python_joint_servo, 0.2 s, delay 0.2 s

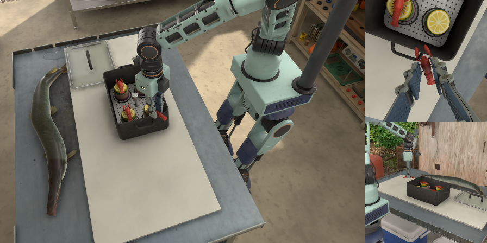R joints -55 31 -59 108 31 59 37, 475 73 167, 0 0 -100, -81 -58 0, 22. Torso joints 429. Base. Camera 608 697 957, -21 -56 -81, -94 33 1
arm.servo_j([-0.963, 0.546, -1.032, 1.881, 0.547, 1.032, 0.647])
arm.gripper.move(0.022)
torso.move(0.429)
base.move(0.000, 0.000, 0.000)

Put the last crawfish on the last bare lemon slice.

arm.servo_j([-0.952, 0.572, -1.097, 1.893, 0.593, 1.049, 0.861])
arm.gripper.move(0.021)
